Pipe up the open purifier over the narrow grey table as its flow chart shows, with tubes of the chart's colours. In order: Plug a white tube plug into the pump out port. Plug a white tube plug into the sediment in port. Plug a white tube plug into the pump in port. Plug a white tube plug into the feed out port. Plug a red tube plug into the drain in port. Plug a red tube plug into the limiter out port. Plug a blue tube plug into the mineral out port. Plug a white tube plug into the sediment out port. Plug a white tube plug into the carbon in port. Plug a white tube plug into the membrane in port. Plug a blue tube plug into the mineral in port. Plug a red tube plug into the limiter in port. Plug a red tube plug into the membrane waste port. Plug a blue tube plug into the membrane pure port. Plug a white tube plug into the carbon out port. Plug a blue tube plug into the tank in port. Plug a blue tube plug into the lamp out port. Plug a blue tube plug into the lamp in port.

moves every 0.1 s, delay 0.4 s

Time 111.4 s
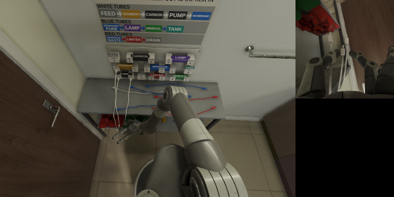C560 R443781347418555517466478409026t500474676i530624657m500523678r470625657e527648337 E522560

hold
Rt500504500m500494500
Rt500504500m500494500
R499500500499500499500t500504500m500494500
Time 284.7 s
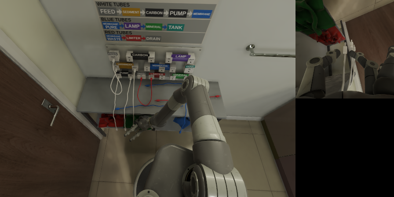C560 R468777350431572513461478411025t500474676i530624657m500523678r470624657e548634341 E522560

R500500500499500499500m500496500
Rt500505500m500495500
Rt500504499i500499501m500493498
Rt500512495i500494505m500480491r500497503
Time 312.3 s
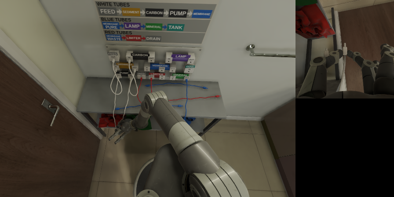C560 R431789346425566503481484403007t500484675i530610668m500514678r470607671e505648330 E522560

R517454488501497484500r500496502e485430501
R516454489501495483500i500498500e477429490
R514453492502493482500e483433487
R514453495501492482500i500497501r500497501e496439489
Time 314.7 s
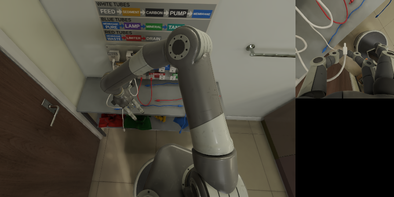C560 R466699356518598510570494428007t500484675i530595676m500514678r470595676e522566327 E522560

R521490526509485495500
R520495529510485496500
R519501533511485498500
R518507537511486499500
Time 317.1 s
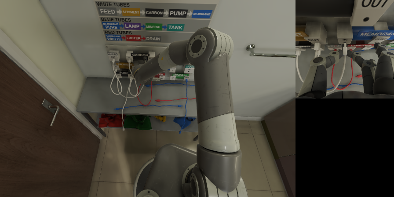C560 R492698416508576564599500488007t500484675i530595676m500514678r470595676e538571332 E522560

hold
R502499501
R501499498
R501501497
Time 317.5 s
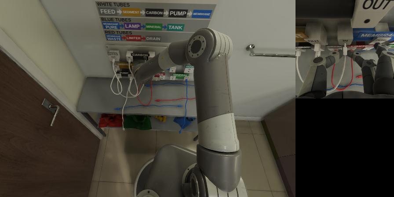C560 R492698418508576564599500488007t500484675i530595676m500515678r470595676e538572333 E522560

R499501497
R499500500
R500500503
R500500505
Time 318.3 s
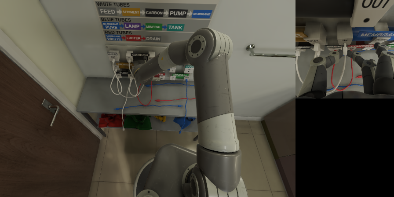C560 R493699417508576564599500488007t500484675i530595676m500515678r470595676e538572332 E522560

hold
R501500501506500499500
R501500501513500498500
R500500500515500498500
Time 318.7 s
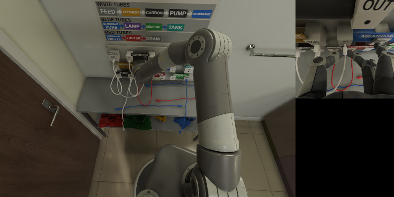C560 R492699418508576564599500488007t500484675i530595676m500515678r470595676e538572332 E522560

R501499500516500498500
R502499501516500498500
R500499501516500498500
R499500501516500498500
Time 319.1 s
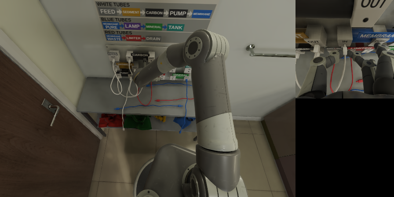C560 R493699418509568573599500488007t500484675i530595676m500515678r470595676e537573333 E522560

R500501501515500499500e493524508
R500499504
R500497507
R500496508
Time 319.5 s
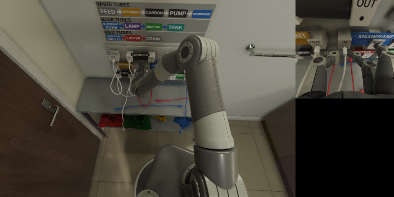C560 R493699418511552585599500488007t500484675i530595676m500514678r470595676e533579335 E522560

R500498507
R500499509
R501500510
R501500510
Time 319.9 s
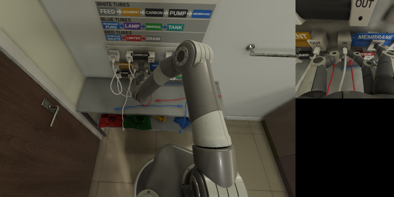C560 R493699419511541590599500488007t500484675i530595676m500515678r470595676e531585338 E522560

R501500511
R501498511
R502497509
R502494508
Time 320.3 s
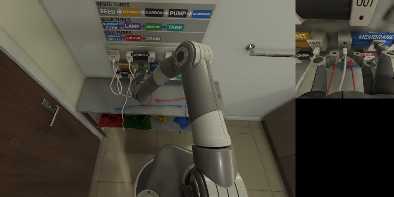C560 R493699420511541590599500488007t500485675i530595676m500515678r470595676e531586338 E522560

R502493508
R501494508
R501496508
R501497505
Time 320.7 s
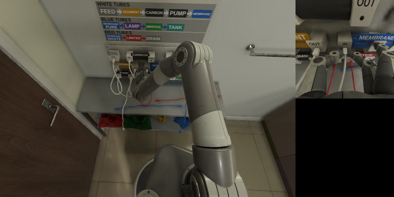C560 R493699421511541590599500488007t500485675i530595676m500515678r470595676e532586338 E522560

R501498501
R501498501
R500498501
hold
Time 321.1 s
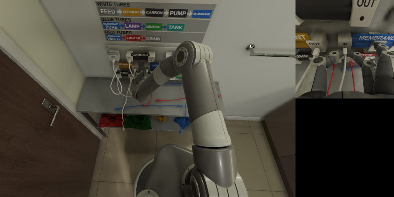C560 R493699421511542590599500488007t500485675i530595676m500515678r470595676e532586338 E522560

hold
R500498499
R500498497
R500498497
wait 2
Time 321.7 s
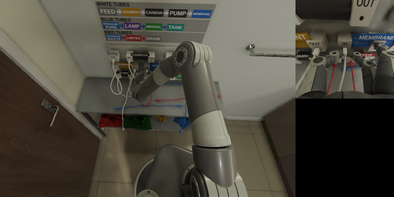C560 R493699420511541591599500488007t500484675i530595676m500514678r470595676e531586338 E522560

Rt500511495m500481492
Rt500500499m500499500
Rt500498500m500501500
Rt500498500m500502500
Rt500497500m500503499
Rt500496500m500503499
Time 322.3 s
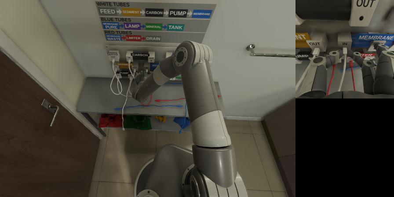C560 R493699420511541591599500488007t500484675i530595676m500515678r470595676e531586337 E522560

Rt500498500
Rt500499500i500507497m500502500r500507497
Rt500499500i500516491r500517491
Ri500517490r500522486
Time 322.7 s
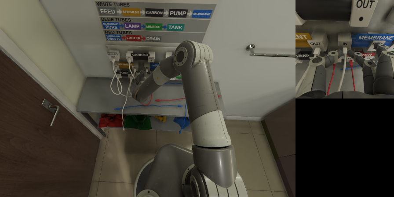C560 R493699419511540591599500488014t500481675i530595676m500518679r470595676e531586337 E522560

Ri500516490r500519487
Ri500514490r500514490
Rt500499501i500512491r500509493
R500497497499500500500
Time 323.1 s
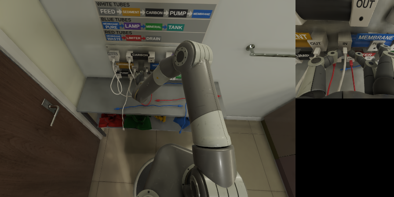C560 R493699419511541591599500488018t500479675i530605671m500520678r470606671e531586337 E522560

R500493491
R500487484498500500500i500501499r500501499
R499481476496500500500r500501499
R499476470493502501500
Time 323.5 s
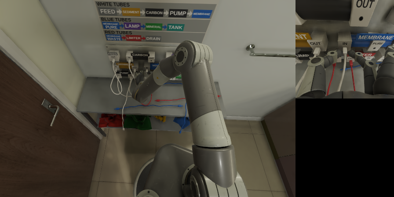C560 R493699419511541591599500488019t500478676i530622659m500520678r470623659e531586337 E522560

R501477465490506502500i500502498
R502485465489510503500
R504496470489513504500
R505505474489515505500
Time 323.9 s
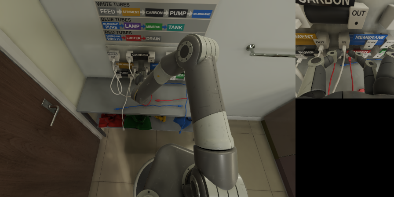C560 R493693412511544589599500488020t500477676i530623658m500520678r470624657e532578334 E522560

R506507475490516506500e499495496
R508507476490516506500e502496498
R510508478490516506500e504496498
R514510481491515507500
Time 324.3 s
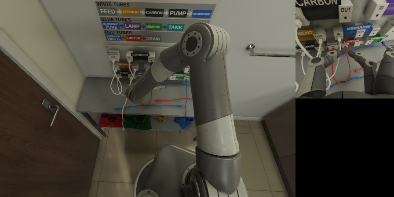C560 R494688396521559578596503472020t500477676i530623659m500520678r470625657e532565328 E522560

R517511484491515508500
R522512488491515509500
R527514491492515509500
R532515495492515509500e530503503
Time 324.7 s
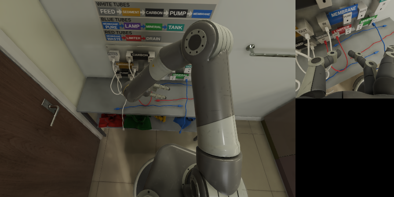C560 R498691385531572562586506450020t500477676i530623659m500520678r470625657e532562326 E522560

R536517499492515510500e537506503
R540519502493514511500e540507502
R542520503493514511500e541509500
R541520503493514510500e540512500
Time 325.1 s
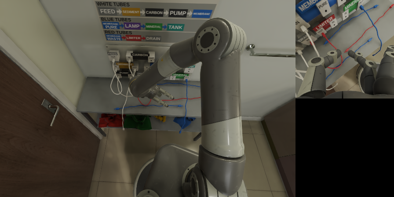C560 R509697380533583545571509430020t500477676i530623659m500520678r470625657e540561326 E522560

R537522502494514510500e538515500
R532522500494514510500e535517500
R529523498494515509500e532519500
R526524497494515509500
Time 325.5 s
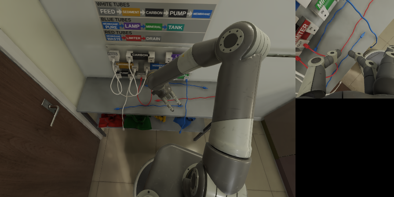C560 R526706381527592529552511415020t500477676i530623659m500520678r470625657e556565327 E522560

R523525496494515509500
R520524495495515509500
R517524493495516509500
R514522493495514508500
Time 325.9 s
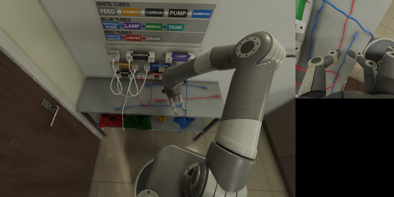C560 R540716380518597515530509405020t500477676i530623659m500520678r470625657e572572327 E522560

R511517495497511507500
R507511496498508505500
R503507497499504503500
R501504499
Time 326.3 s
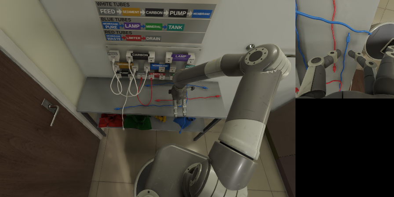C560 R547726378508600504508504400020t500477676i530623659m500520678r470625657e584582327 E522560

R501501500500501500500
hold
hold
hold
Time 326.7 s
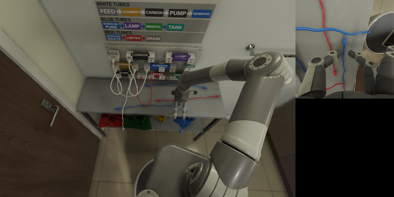C560 R550732376500600500495500400020t500477676i530623659m500520678r470625657e590588325 E522560

R506510500500499500500
R512519499
R510521499500499500500e507517501
R505516500
R502511500
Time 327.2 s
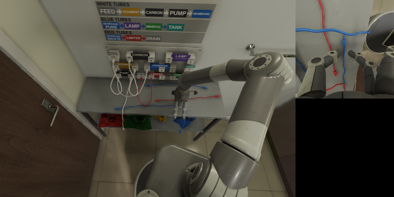C560 R551732376500600500494500400020t500477676i530623659m500520678r470625657e590588325 E522560

R500507500t500505500i500502498m500495500
R500505499t500505500
R500505499499500499500t500505500m500495500
R500505498499500498500t500505500m500495500
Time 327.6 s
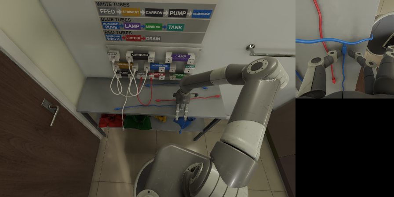C560 R554740375500600500496500400020t500477676i530623659m500520678r470625657e592595326 E522560

R500505497499500498500t500505500m500494500
R500505497498500497500t500502499m500496499r500499501
R500505498497500496500t500505498i500499500m500492497r500495504
R499504498494500494500t500508496i500495504m500489494r500493506
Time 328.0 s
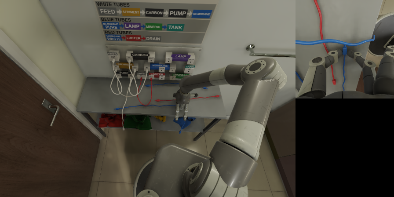C560 R554741377500600501496501400013t500480676i530622659m500517678r470625657e592595327 E522560

R499502498491500491500i500492506m500489495r500493506
R498501499490499488500t500508497i500494505m500489495r500492506
R498501500490498485500i500496503r500492506
R497501499492498484500t500507498i500498501r500492506
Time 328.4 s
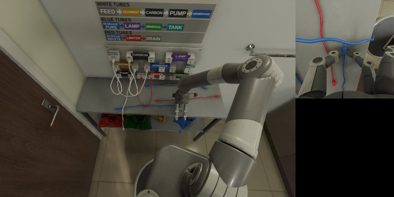C560 R554741376505600500496500400010t500481676i530621660m500515678r470623658e589594329 E522560

R497502499494498483500r500492505
R498502499495498483500i500498501r500492505
R498502499495497482500i500496503r500493504
R498503499496497482500i500494503r500493504
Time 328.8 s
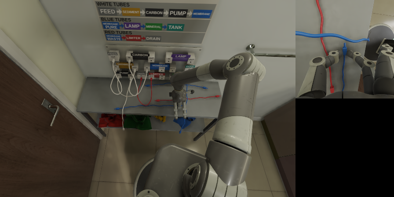C560 R554740376521597488496488401009t500483675i530610669m500515678r470614666e576597335 E522560

R498503500496497483500i500496502r500494503
R498503499495496483500i500499500m500488495r500495502
R498503499495496483500i500497501r500496502e463528503
R498503499496496483500i500495502r500496502
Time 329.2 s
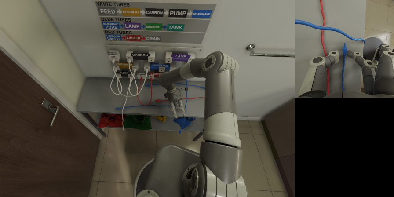C560 R553740376545588482496482402008t500483675i530608670m500515678r470605672e558601341 E522560

R498504499496496483500
R499504499498496482500i500495502r500497501
R498505499500496483500
R498505498501495483500
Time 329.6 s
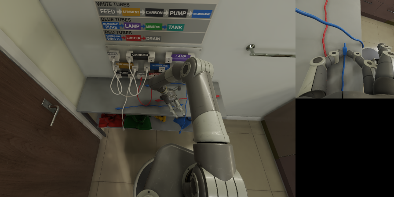C560 R553740376564575480496478403008t500483675i530604672m500515678r470599675e541610343 E522560

R499505498502496484500
R499504499502497490500
hold
hold
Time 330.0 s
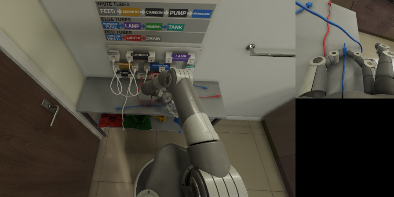C560 R553741376581555482495475403008t500483675i530597675m500515678r470595676e526623341 E522560

hold
R500490499500501502500t500508497i500501500m500483493r500502499
R501477499502502505500t500515494i500503499m500473487r500505498e513464507
R502461499503502507500t500521490i500502499m500465481r500503498e528446510
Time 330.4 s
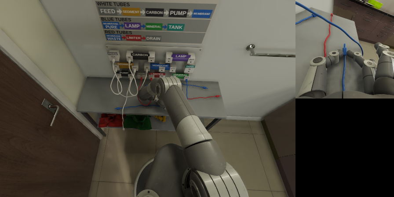C560 R552742376591540487496478403008t500484675i530596675m500515678r470594676e518632339 E522560

R503449499504501508500t500522490i500499500m500465481r500501500e531435506
R504444498504501506500i500498501r500498501e523436500
R505443496503501503500i500498501e517441494
R506445495503500501500i500498501r500498501e512446490
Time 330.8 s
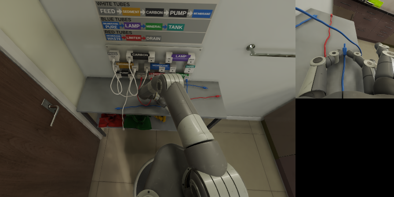C560 R553737376589543487496479402008t500483675i530597675m500515678r470596676e520624340 E522560

R508445495503499499500e508449487
R508445495e507452484
R508445495502500499500e506454481
R508446495503500498500e506455478
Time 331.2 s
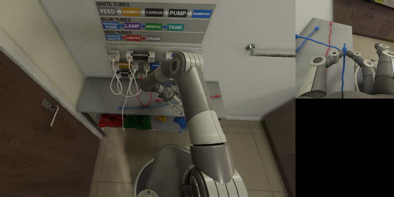C560 R554714375585552490497485401007t500484675i530596675m500514677r470596676e531596340 E522560

R508446495503499498500e506458477
R507446495502499499500e506459474
R507445495502500499500e506461472
R507446494502500499500e506463469
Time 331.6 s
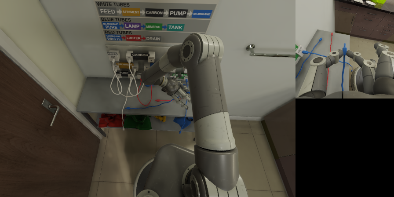C560 R557690373585552494499489401007t500484675i530595676m500514677r470595676e535574333 E522560

R507446493502498499500e501463465
R503446491501496499500
R499446487500495500500
R494449483498492501500
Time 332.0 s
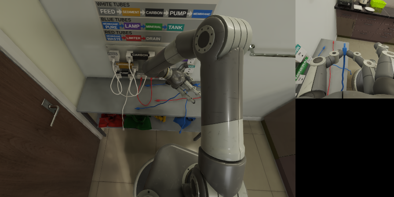C560 R561666370586551498501494400007t500484675i530595676m500514677r470595676e539554321 E522560

R489452479496489502500
R483457475494487503500
R479464473493485503500
R479473475491485503500
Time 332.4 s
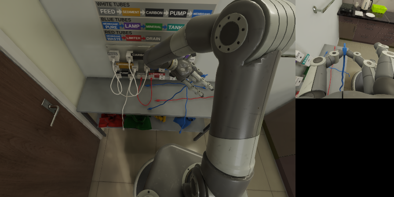C560 R562642366586551504507496400007t500484675i530595676m500514677r470595676e540537303 E522560

R480482479490485504500
R484492486491484504500
R488502491491484504500
R493513497490485505500
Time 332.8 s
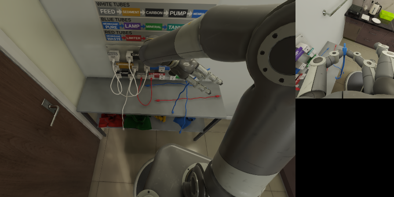C560 R555623356581556518529489405007t500484675i530595676m500514677r470595676e539524277 E522560

R499523505491485505500
R504534513491485506500
R508543518491486506500
R508548522493487506500
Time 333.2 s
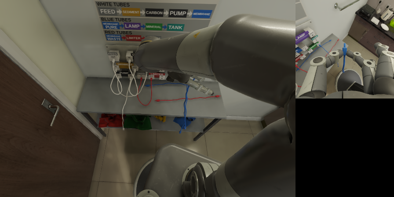C560 R547619349572563529552479417007t500484675i530595676m500514677r470595676e538520258 E522560

R507550523495487506500
R505549522497487505500
R502549523499488504500e516514543
R500549524500489505500
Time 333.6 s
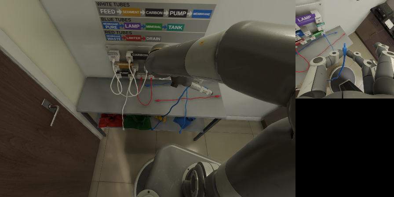C560 R548633354560573534570473435007t500484675i530595676m500514677r470595676e539520262 E522560

R499550524501489505500
R497550524503489505500
R495549523504490505500
R494549523505490506500e520533545
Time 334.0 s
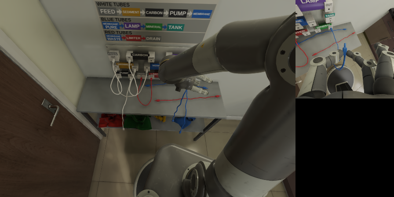C560 R550655365548579539583474451007t500484675i530595676m500514678r470595676e545525280 E522560

R494549524506490506500e526539544
R494549524506491506500e528544542
R494549525505491506500e530548538
R493548527505491507500
